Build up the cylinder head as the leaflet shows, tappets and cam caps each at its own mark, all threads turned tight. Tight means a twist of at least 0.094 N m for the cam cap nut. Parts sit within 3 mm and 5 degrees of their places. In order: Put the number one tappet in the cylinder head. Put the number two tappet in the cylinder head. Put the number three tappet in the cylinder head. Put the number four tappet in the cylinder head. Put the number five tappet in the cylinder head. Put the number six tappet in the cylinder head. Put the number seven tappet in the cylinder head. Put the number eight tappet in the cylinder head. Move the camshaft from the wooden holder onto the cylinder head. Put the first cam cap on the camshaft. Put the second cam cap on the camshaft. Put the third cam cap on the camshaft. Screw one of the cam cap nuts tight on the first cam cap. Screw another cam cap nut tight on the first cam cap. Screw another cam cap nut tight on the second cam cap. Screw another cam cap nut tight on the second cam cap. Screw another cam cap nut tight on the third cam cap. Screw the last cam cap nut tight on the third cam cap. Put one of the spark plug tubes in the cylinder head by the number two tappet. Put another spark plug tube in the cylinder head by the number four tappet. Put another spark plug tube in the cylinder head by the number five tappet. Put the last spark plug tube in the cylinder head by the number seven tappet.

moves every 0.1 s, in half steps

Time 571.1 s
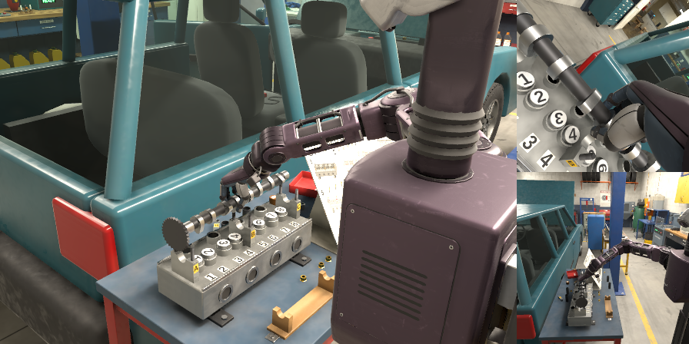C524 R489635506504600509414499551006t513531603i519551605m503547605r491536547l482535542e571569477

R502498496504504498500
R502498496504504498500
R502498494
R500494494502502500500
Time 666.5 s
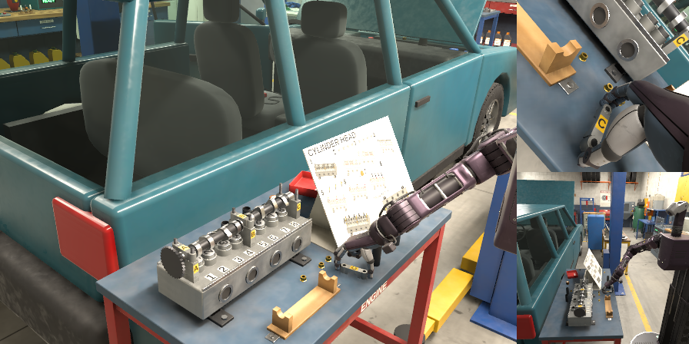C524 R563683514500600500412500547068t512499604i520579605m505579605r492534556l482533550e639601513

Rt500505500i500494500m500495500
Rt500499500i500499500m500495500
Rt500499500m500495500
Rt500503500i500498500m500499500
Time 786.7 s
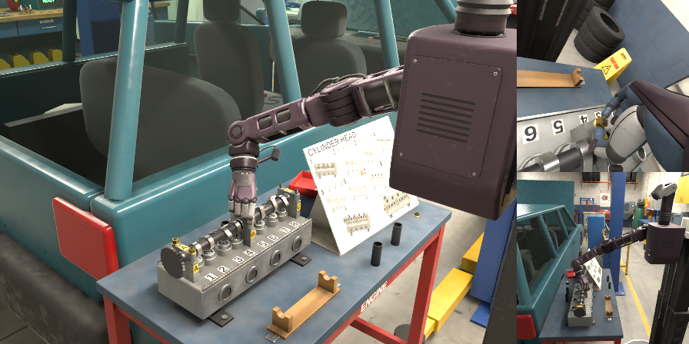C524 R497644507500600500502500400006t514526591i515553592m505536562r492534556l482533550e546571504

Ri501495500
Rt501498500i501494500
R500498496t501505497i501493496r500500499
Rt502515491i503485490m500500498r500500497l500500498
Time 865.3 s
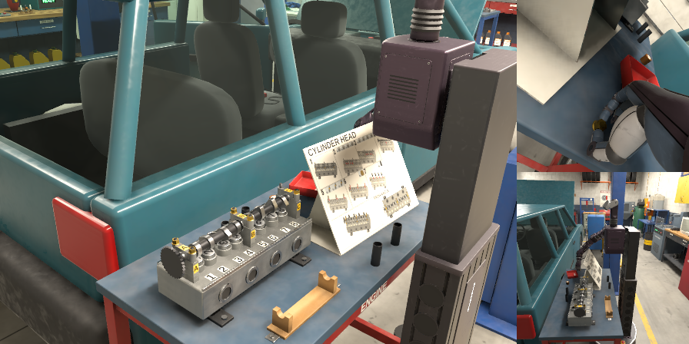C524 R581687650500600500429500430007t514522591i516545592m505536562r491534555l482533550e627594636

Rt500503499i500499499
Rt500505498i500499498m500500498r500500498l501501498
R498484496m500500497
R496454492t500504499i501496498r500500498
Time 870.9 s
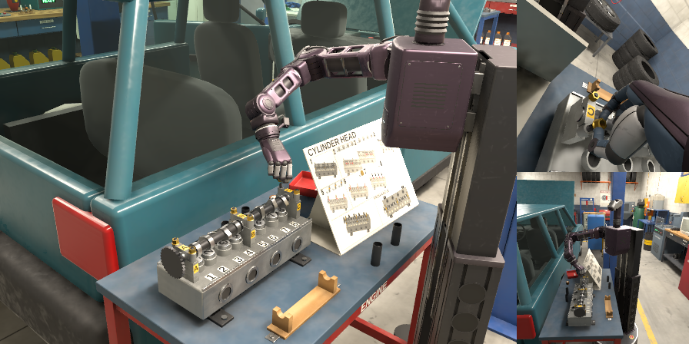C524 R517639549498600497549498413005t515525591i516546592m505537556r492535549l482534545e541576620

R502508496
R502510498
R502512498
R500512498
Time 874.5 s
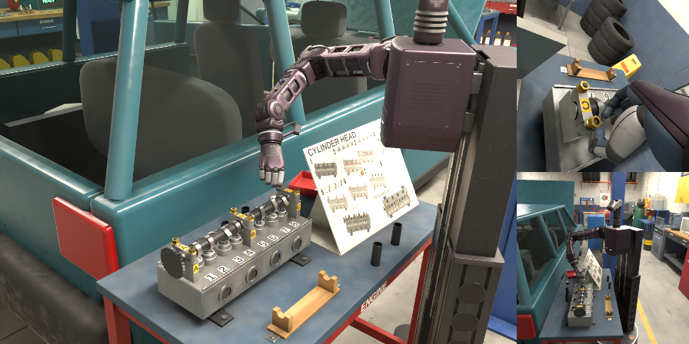C524 R515643549500600500509500400008t512525590i515553592m505536562r492534555l482534549e545576623

R544498515r500500501l500499501
R524500526t505502500
R482498520
R454500503t501501500
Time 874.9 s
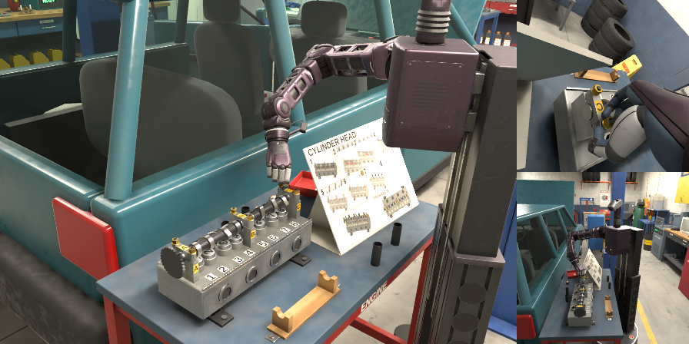C524 R519643552501600500510500400007t515526591i515554591m505536562r492533556l482533550e549576626

R456500479e468498475
R474502470
R518502476
R548500493
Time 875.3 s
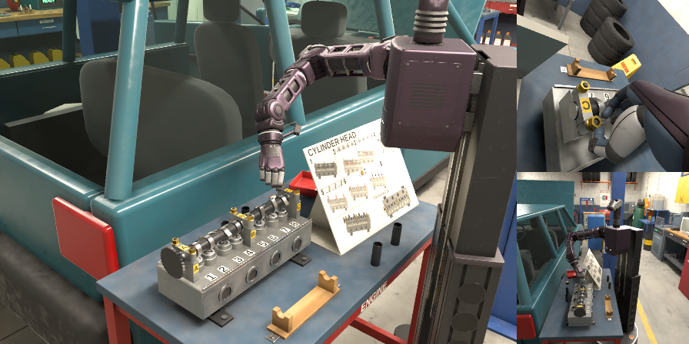C524 R515643548500600500509500400007t515526591i515553591m505536562r492533556l482533550e544576623

R544498517
R524498526
R482498520
R454500503
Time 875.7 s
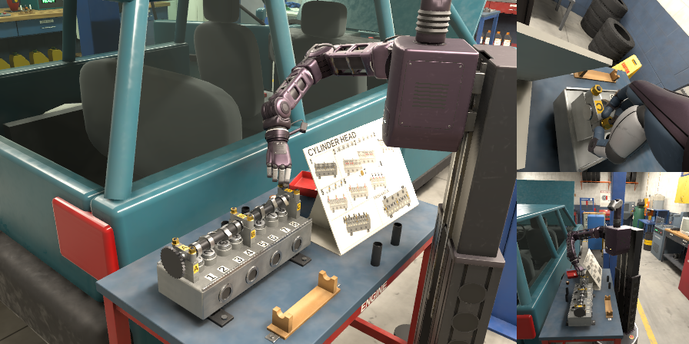C524 R519643552501600500510500400007t515526591i515554591m505536562r492533556l482533550e549576626

R456502481
R472502470
R518502474e490492494
R548498493
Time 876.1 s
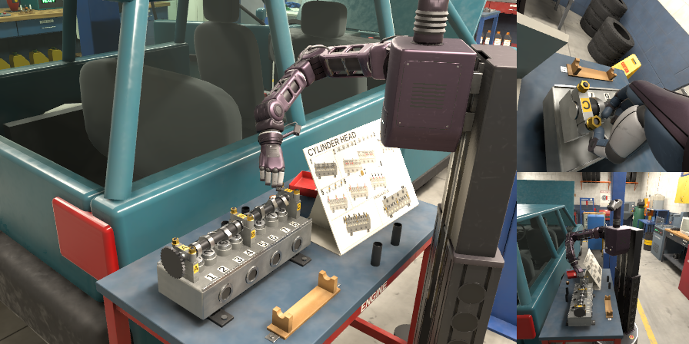C524 R515644549500600500509500400007t515526591i515553591m505536562r492533556l482533550e544576623

R544498515
R524500526
R482500520
R454500503
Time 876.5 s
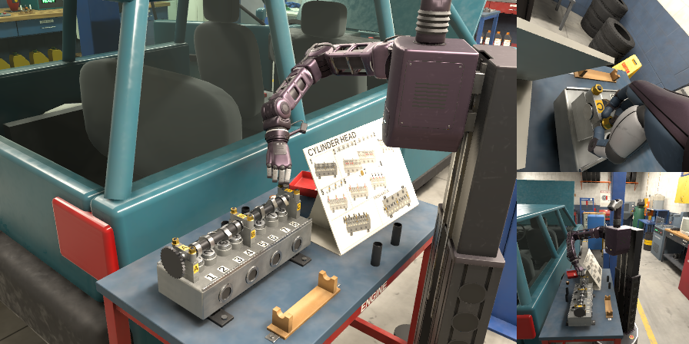C524 R519643552501600500509500400007t515526591i515554591m505537562r492533556l482533550e548575626

R456500481
R474500472
R518500476
R548498491
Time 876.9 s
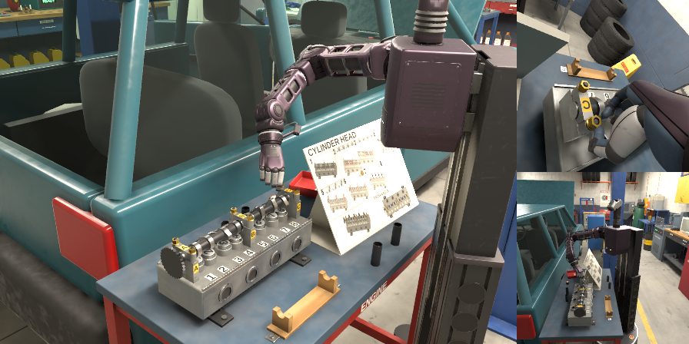C524 R515643549500600500509500400008t513525591i515553591m505536562r492533556l482533550e545576623

R544498515
R524500526
R482500520e504496504
R454500503e480496486
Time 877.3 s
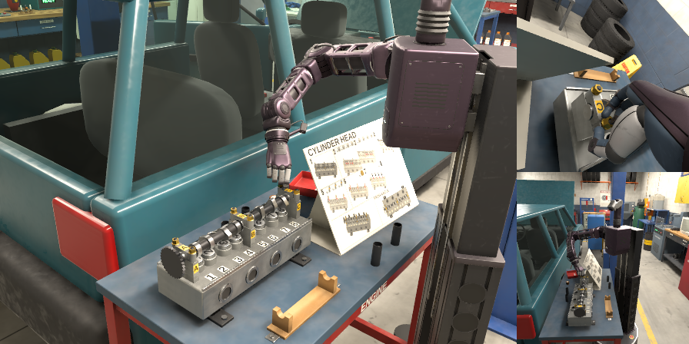C524 R519643552501600500509500400007t515526591i515554591m505537562r492533556l482533550e548575626

R458500481
R476502472
R520502476
R548500493
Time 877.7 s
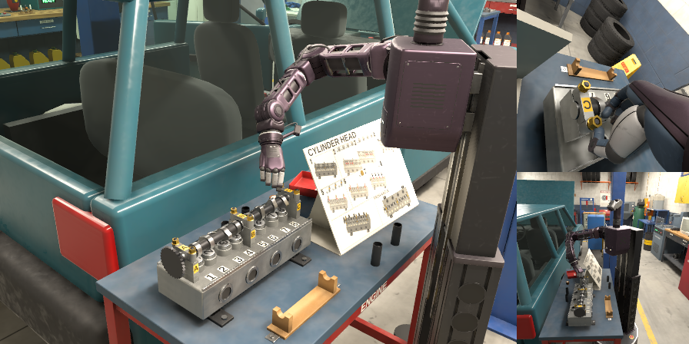C524 R515644549500600500509500400007t515526591i515553591m505536562r492533556l482533550e544575623

R542498515
R522498526
R482498520
R454500505
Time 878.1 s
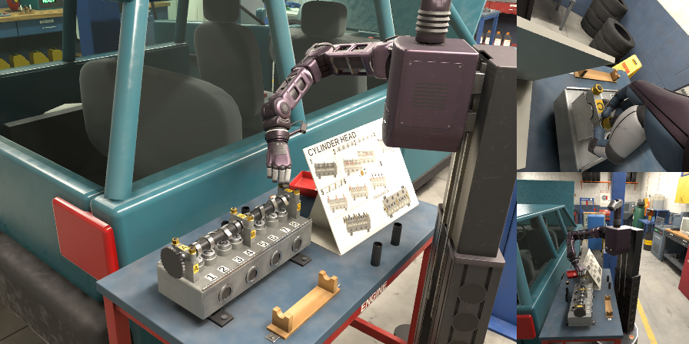C524 R519644552501600500510500400007t515526591i515554591m505537562r492533556l482533550e548575626

R456500495
R468500499
hold
hold
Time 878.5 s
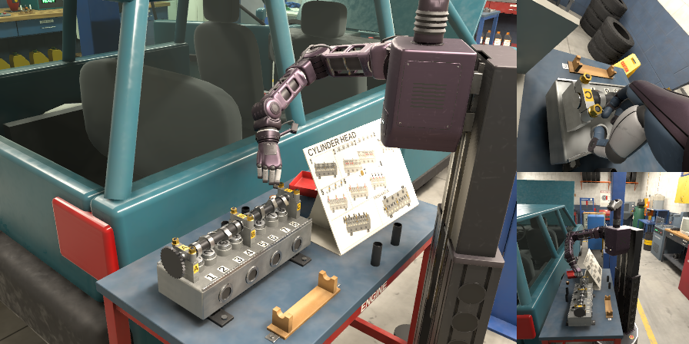C524 R513644552500600500509500400007t515526591i515553591m505536562r492533556l482533550e546576624

hold
hold
R502500480
R509500468
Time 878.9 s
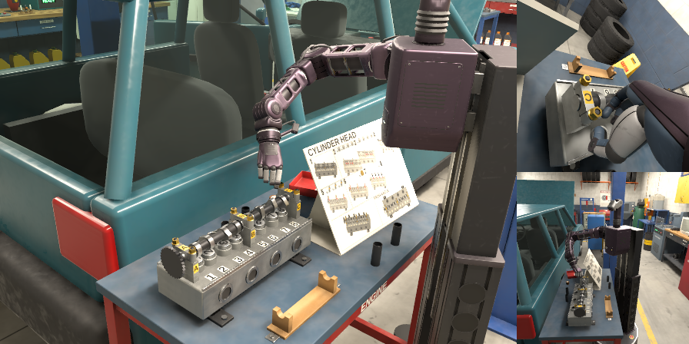C524 R514643551500600500509500400007t515526591i515553591m505536562r492533556l482533550e546576624

R530500470e492490496
R548498491e512488512
R542498515
R524500526
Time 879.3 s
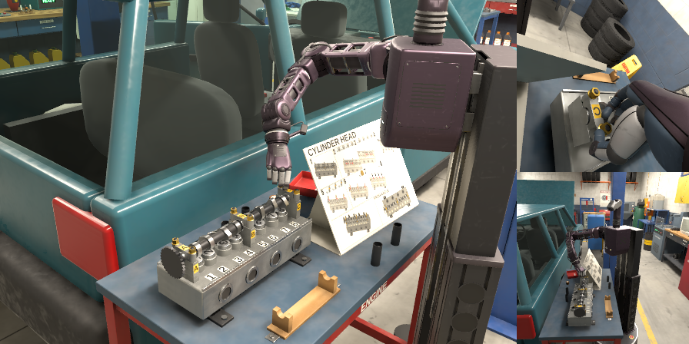C524 R520643551500600500509500400008t514525591i515553591m505536562r492533556l482533550e546574625

R484498520
R456500503
R458502481
R478502472
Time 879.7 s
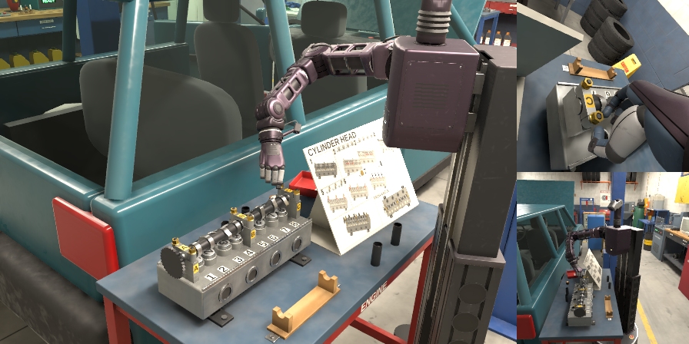C524 R514643550500600500509500400007t515526591i515554592m505537562r492533556l482533550e545575624

R520502476
R548498491
R544498515
R526500526
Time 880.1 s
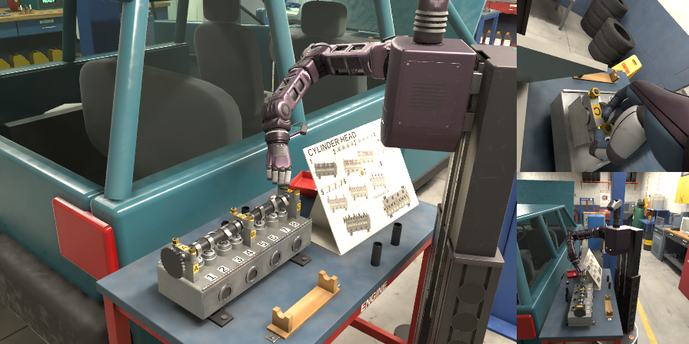C524 R520643551500600500509500400008t514525591i515553591m505536562r492533556l482533550e547575625

R484500520e502494502
R454500503
R458500479
R476502470
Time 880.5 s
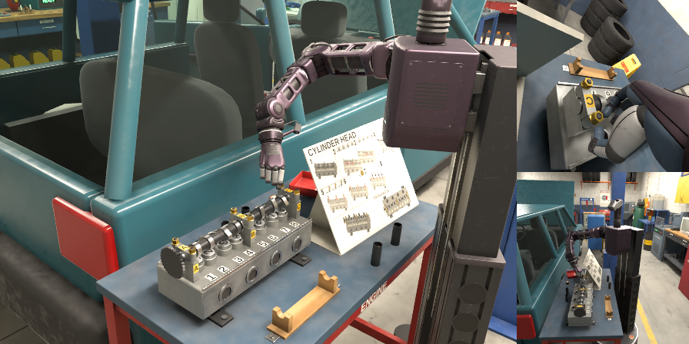C524 R515643551500600500509500400007t515526591i515554592m505537562r492533556l482533550e545575623

R520502476
R548498493
R544498515
R526500526
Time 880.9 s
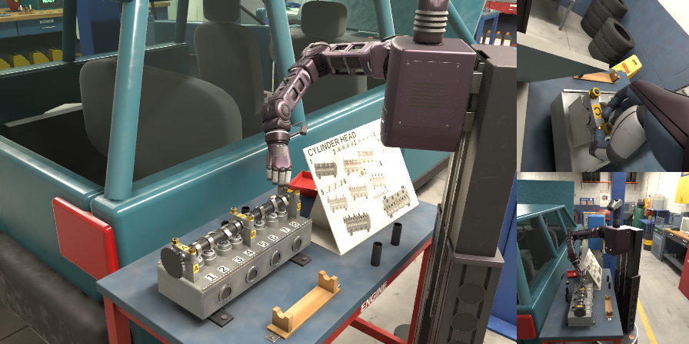C524 R520644551500600500509500400008t514525591i515553591m505536562r492533556l482533550e547574625

R482498520
R454500503
R458500479
R478502470
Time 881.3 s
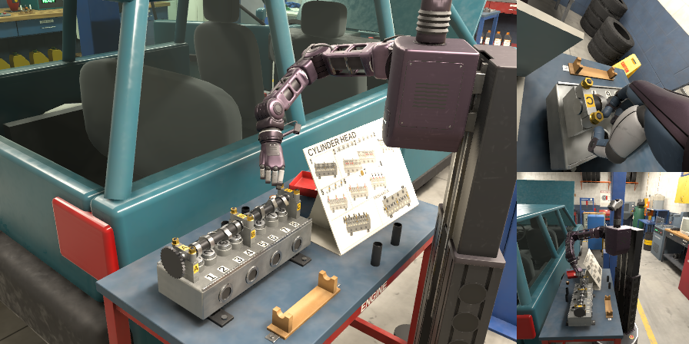C524 R515643551500600500509500400007t515526591i515554592m505537562r492533556l482533550e545575624

R520502476e492492496
R548500493
R544498515t501500500
R524498526
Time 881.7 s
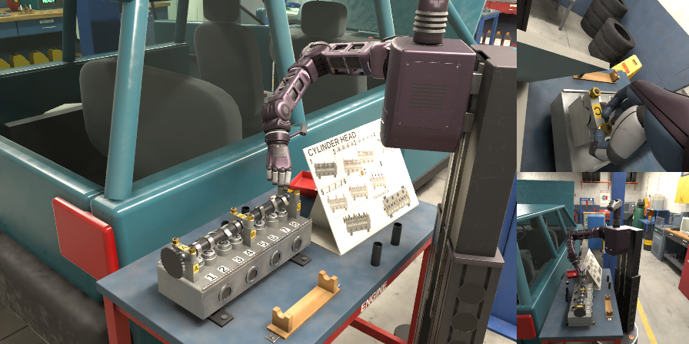C524 R520644551500600500509500400008t514524591i515553591m505536562r492533556l482533550e546574625

R484498520t503502499
R454500503t501501499
R458500481
R476502472t499500500
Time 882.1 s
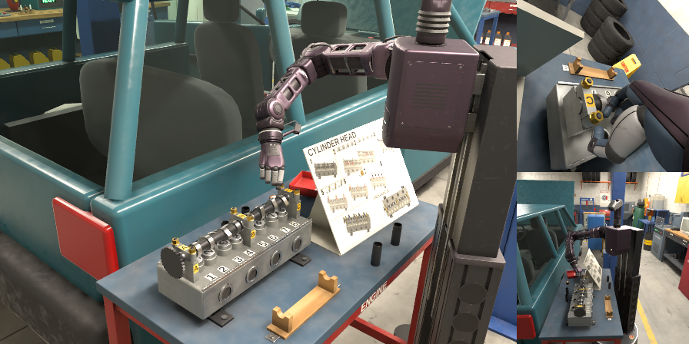C524 R514644550500600500509500400007t515526590i515554592m505537562r492533556l482533550e545575623

R520502476
R548500491
R544498515e526490522
R524500526t505502499
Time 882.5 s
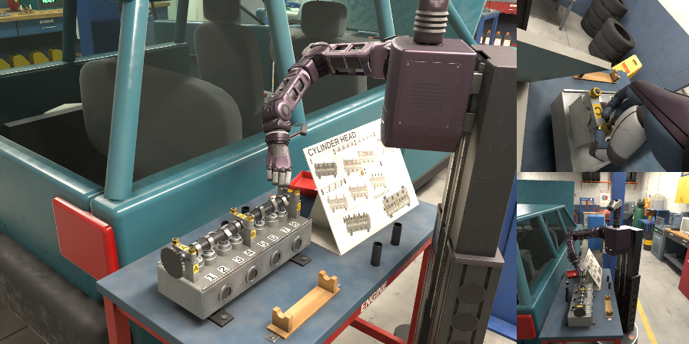C524 R520644551500600500509500400008t513524591i515553591m505537562r492533556l482533550e546574625

R482498520t503503499
R454500503t501501500
R458500481
R476502470
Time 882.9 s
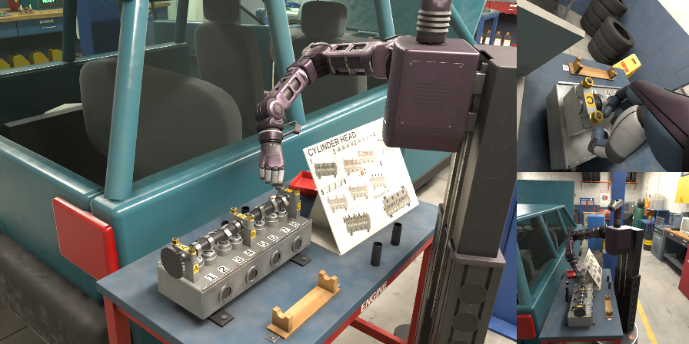C524 R514644550500600500509500400007t515526591i515554592m505537562r492533556l482533550e545575623

R520502474
R548498491
R546498515e526492522
R526500526e524492520
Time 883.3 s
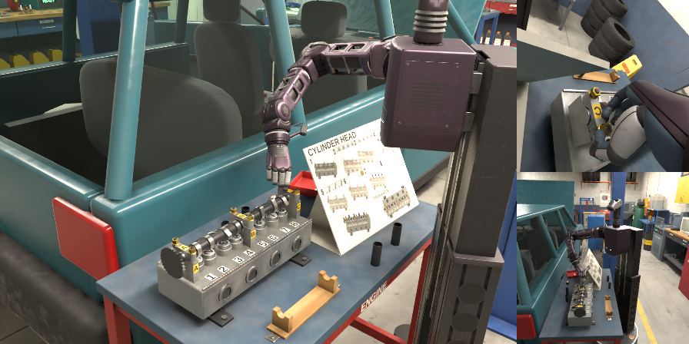C524 R520644551500600500509500400008t513524591i515553591m505537562r492533556l482533550e546574624

R484500520t504503498
R454498505t501501499
R458500481
R478502470
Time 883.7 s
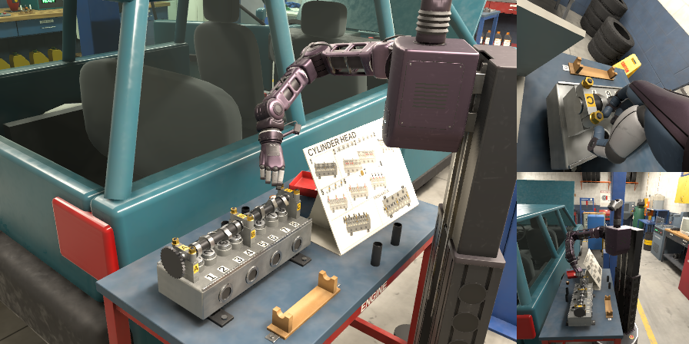C524 R514644550500600500509500400007t515526590i515554592m505537562r492533556l482533550e545574623

R520502476
R548498493
R544498515
R526500526
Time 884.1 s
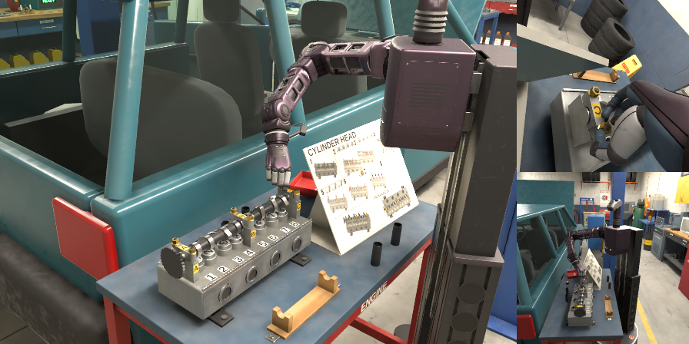C524 R520644551500600500509500400008t513525591i515553591m505536562r492533556l482533550e546574624

R486498520e504496504
R456498503
R460500485
R468498479i499501501
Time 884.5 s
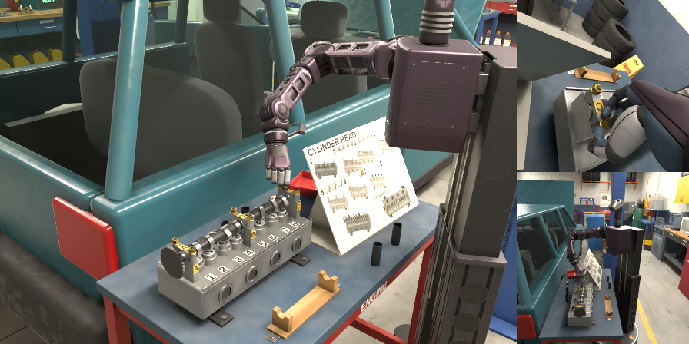C524 R519644552501600500510500401006t515526590i517552591m505537562r492533556l482533550e546574624

R480498486
R488498494i498504502
R490496496i497506503
R488496496i497507503
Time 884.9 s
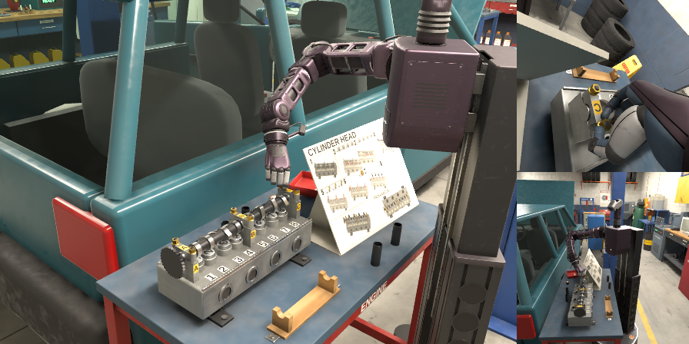C524 R518644551500600500510500400005t515526590i516551591m505537562r492533556l482533550e545574624

Ri498505501
Rt499500500i500500499
Ri500498499
hold
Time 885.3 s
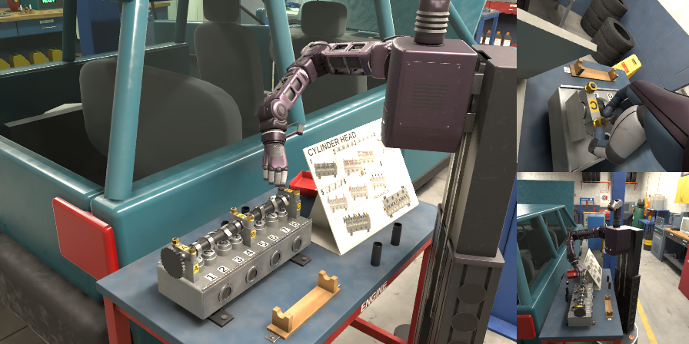C524 R517644550500600500509500400008t514525590i515554592m505536562r492533556l482533550e545574624

hold
R504500500i500499500
hold
hold
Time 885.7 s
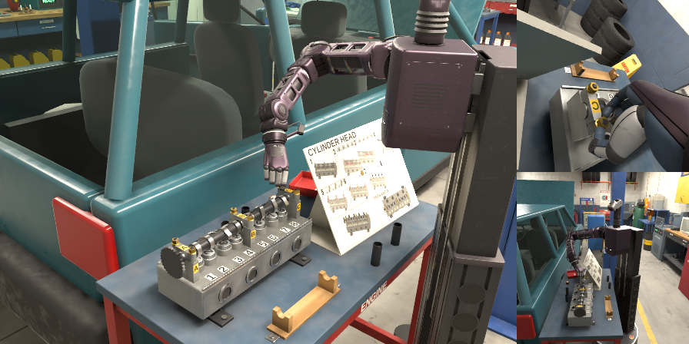C524 R517644551500600500509500400007t514526590i515553592m505536562r492533556l482533550e546574624

hold
hold
R498500496500472500500t500499501i500501500
R496500494500446500500
R496500494500428500500t500499500
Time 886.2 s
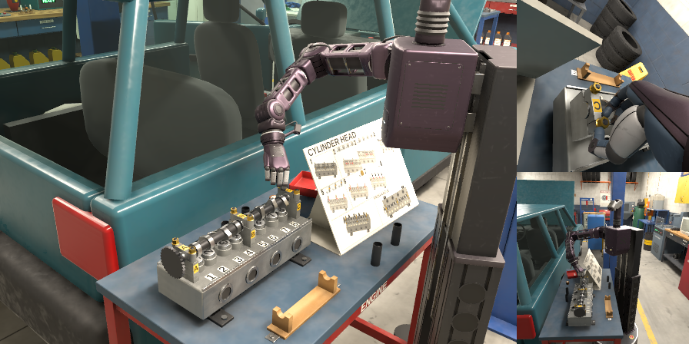C524 R517644551500600500525500403008t514525591i515554592m505536562r492533556l482533550e544575622

R500500494500430500500e461504461
R502500496500452500500
R502498498
hold
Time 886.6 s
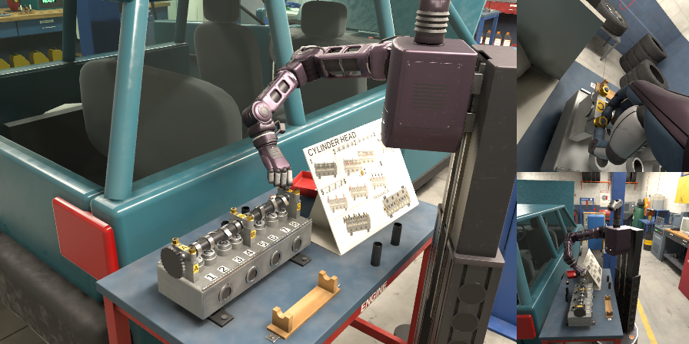C524 R517644550500600500555500416009t514525590i515554592m505537562r492533556l482533550e538576617

hold
hold
hold
R498500496
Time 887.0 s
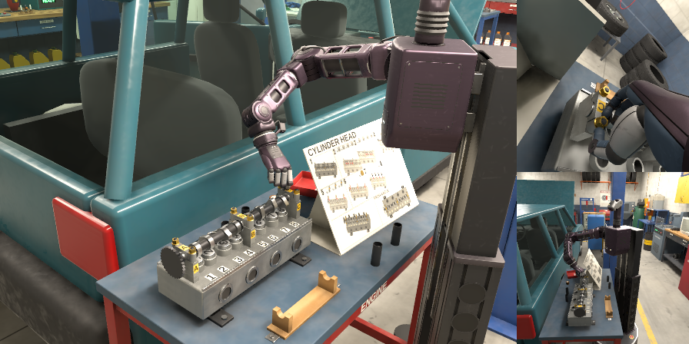C524 R517644550500600500555500416009t514525590i515554592m505537562r492533556l482533550e538576617

hold
hold
hold
R502500498t500505500i500495500
R504500500502498500500
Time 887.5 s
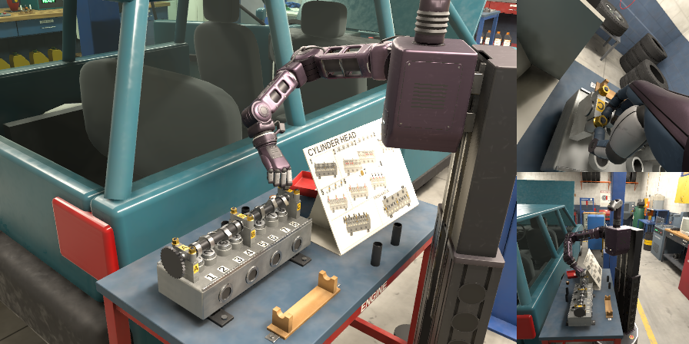C524 R517644550500600500555500416007t514525590i515554592m505536562r492533556l482533550e538576617

Ri501495500
Rt500498500i500499500
Rt502507496i502491495m500500499r500500499l501500499
R502500498500504500500t503516490i504483488m500500497r500500497l501500498
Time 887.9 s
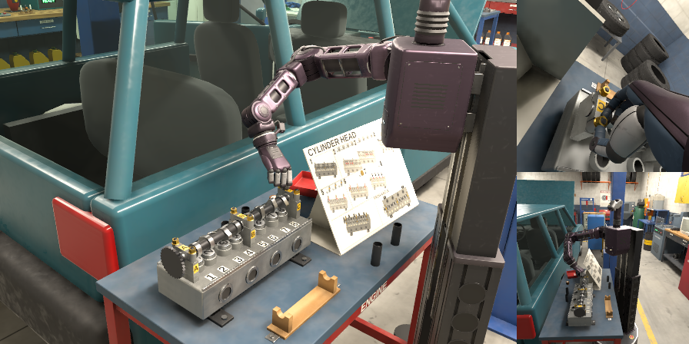C524 R517644550500600501555500417003t514528590i515551592m505536561r492533555l482533550e538576617

R502500500500526500500t503522485i505478483
R502500500500548500500t503521486m500500497l501500498
R502498500500562500500t504522486i506477483m500500497r500500498l501500498
R502498500500566500500i505478484r500500498
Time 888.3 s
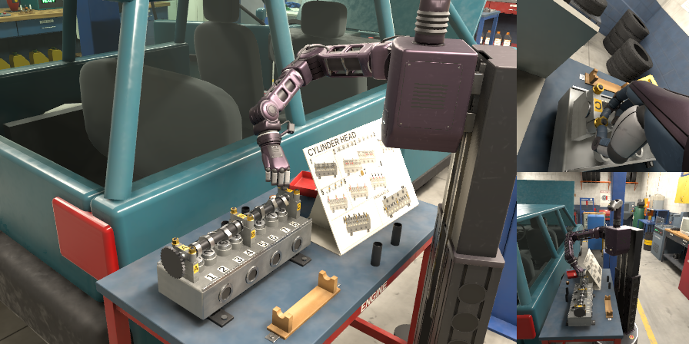C524 R517644550501600500528500404002t512529590i515550592m505537557r492533552l483533547e542575621

R500500500500568502500m500500497r500500498l500500498e530482528
R498500500500568502500t507522485i505478483r500500498l500500498
R498500500500568500500
R498500500500564500500m500500498r500500498l500500498
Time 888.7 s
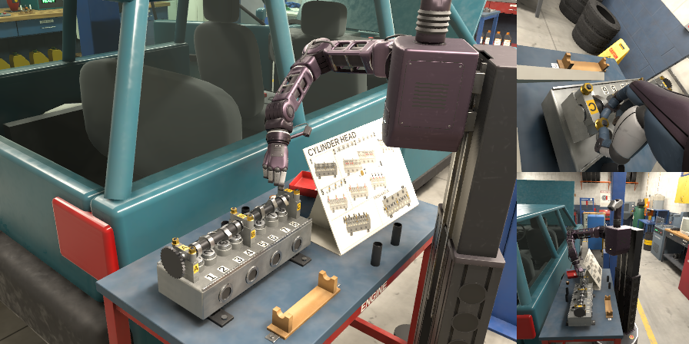C524 R517644550500600501490501400002t509529590i516550592m505537555r492533550l483533545e547572625

R498500500498544500500
R496500500
Rt512522484m500501499r500501499l500501499
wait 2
R498500500t507512493i501487492
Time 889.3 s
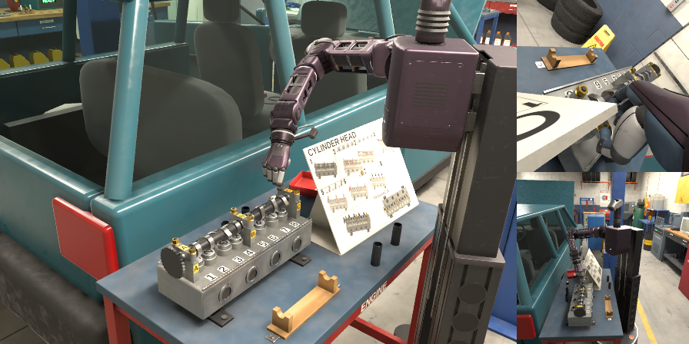C524 R518644550501600500472500404002t507529590i516550592m505538553r492534548l482534543e549572627

R500500498t500501500i500499500m500499500r500499500l500499500
R504500498502502500500t499498500i499502500
R506496496t498495500i496505500
R502482496t502493500i498506500m500500503r500500502l500500501
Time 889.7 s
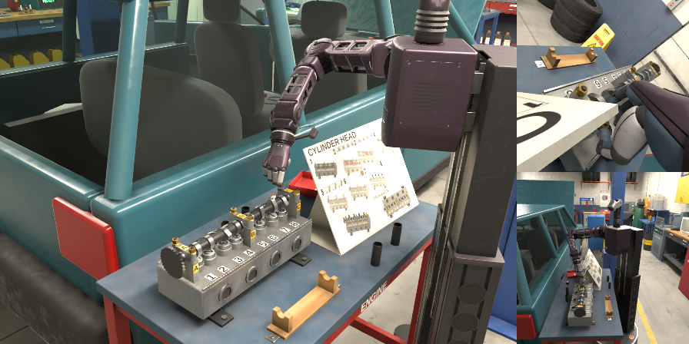C524 R518644551501600500471500404004t507528590i516551592m505537553r492533548l482533543e549572627

R500468496t505495500i498504499m500500505r500500503l500500503
R500462498t506498500m500499506l500501504
R502464498m500500505r499501504l500500504
R500476498t503501500m500500504
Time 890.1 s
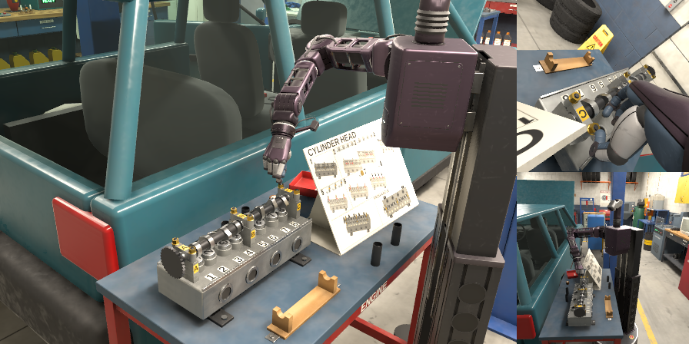C524 R518639550500600500471500404010t512523590i515555591m505536558r492533551l482533547e550569628

Rm500501503r500501503l501499502
Rr500500502l500500501
Ri500499500l500500501
Rr500500501l500500501
Rt500500501i500501502m500500501
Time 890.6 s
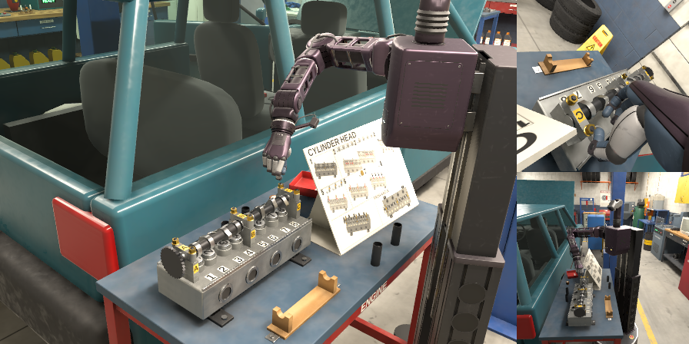C524 R517636551501600500471500404010t514524590i515555591m505537562r492534555l482533550e550569628

Rt501495506i499508509m499500510
Rt500482513i501520513m499509527
Rt501471512i504529510m499533539
Rt500471506m500550532
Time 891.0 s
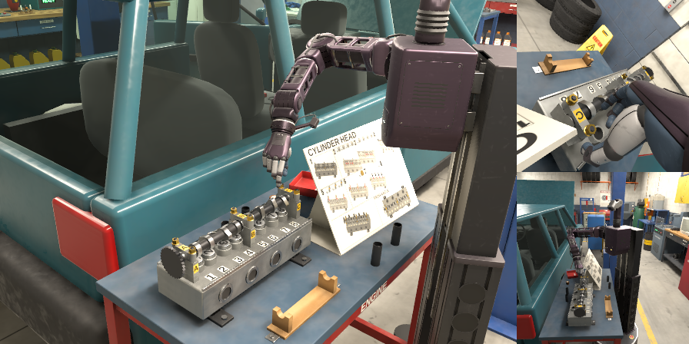C524 R517637551501600500471500404053t515502604i516581605m504554597r492534555l482533550e550569628

Rt498482500m501539516
Rt498492499i503505499m501523502
Rm501510500
hold
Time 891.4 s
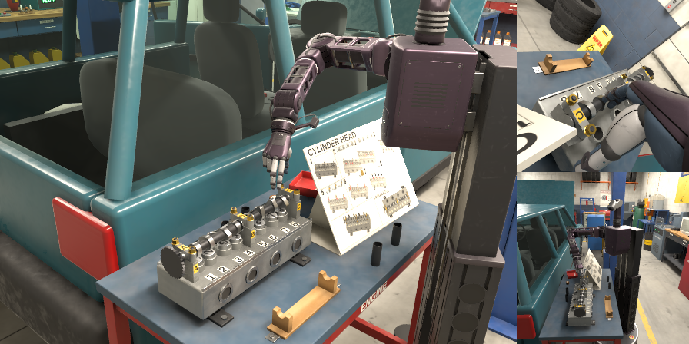C524 R517637551501600500471500404081t513489603i520588604m505588605r492534555l482533550e550569628

hold
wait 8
R476512498500502500500t500513501i500489501m500492499
R448526497500506500500t500517501i500484501m500488499
R418542497500508500500t500515501i500486501m500488500e459514467
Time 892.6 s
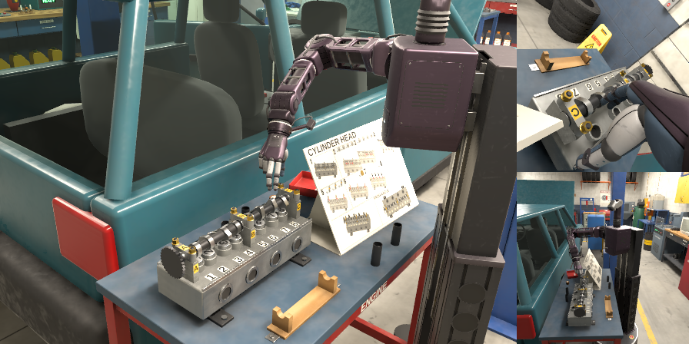C524 R513639550501600500470500405069t513500604i520579605m505582605r492534555l482533550e548570627

R402550496500510502500t500512500i500488500m500487500
R392554496500512502500t500507500i500493500m500487500
R394554496500512502500t500506500m500489500
R400560496500512502500t500504500i500496500m500495500
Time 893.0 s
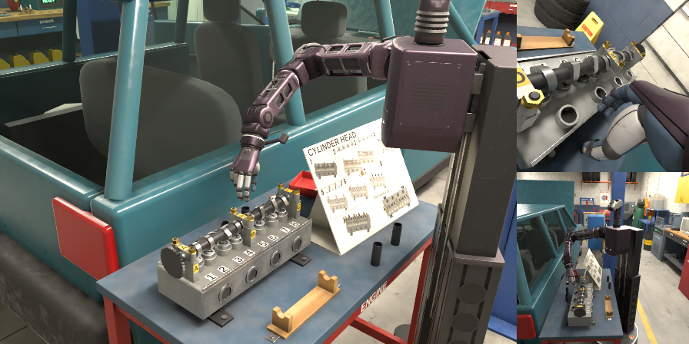C524 R494649550501600500463500407044t513511604i520568605m505567605r492534555l482533550e539576618

R410568497500512502500t500504500m500499500
R436570497t501518497i499490499m500494499r500500498l500501499
R466564497t500506500i500497500m500496500r499500500l501500500
R490540500t500497500i500501500m500500501r500500501
